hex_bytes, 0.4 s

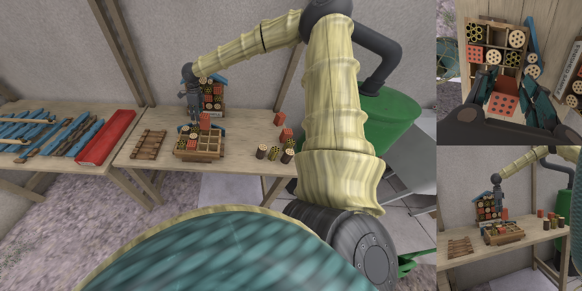R -121 516 672, 0 100 0, 22 0 98, 51. Head -26 49. Camera 736, 0 76 65, 100 0 0

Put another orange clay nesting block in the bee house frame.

BFF5B97C98028026A99DC800800
